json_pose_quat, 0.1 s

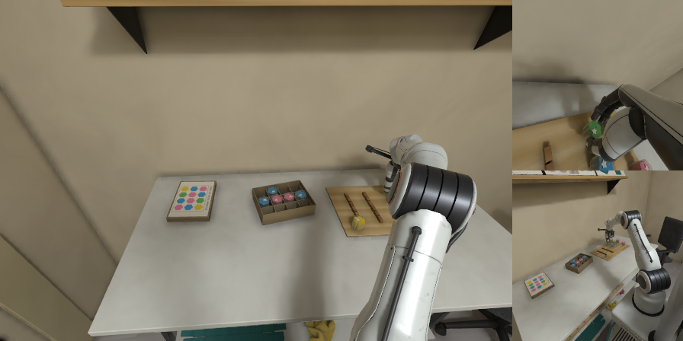R 740 -452 67, 4 -5 -100, 67 -74 6, 38, tips 21 36 176, 34 95 178, 9 95 177, -14 57 89, -30 56 80. Base. Camera 29 150 699, 80 -4 -60, -5 -100 0
{"arm": {"position": [0.740, -0.452, 0.067], "rotation": [0.030, 0.932, 0.362, 0.009], "gripper": 0.038, "thumb": [0.021, 0.036, 0.176], "index": [0.034, 0.095, 0.178], "middle": [0.009, 0.095, 0.177], "ring": [-0.014, 0.057, 0.089], "little": [-0.030, 0.056, 0.080]}, "base": [0.000, 0.000, 0.000]}

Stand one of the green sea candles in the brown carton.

{"arm": {"position": [0.739, -0.448, 0.100], "rotation": [0.029, 0.933, 0.358, 0.009], "gripper": 0.023, "thumb": [0.021, 0.044, 0.174], "index": [0.033, 0.091, 0.177], "middle": [0.009, 0.093, 0.177], "ring": [-0.014, 0.058, 0.085], "little": [-0.030, 0.057, 0.077]}}
